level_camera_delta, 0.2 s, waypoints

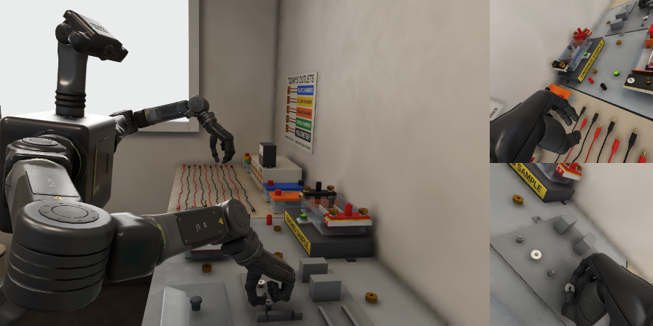R 61 423 666, 0 100 0, 93 0 37, 5, tips 18 32 107, 18 60 108, 7 44 67, -9 40 59, -21 40 54. L -83 250 1334, 0 100 0, -92 0 39, 15, tips 15 -32 124, 24 -62 126, 6 -62 125, -10 -40 66, -22 -39 60. Base. Camera 442, 0 19 98, 100 -3 0

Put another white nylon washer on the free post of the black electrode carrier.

R498464503500499499495t501504497i501496498m500500498r499501499l500501499 L500500500500500500501t500500500i500500500m500500500r500500500l500500499 B500500500
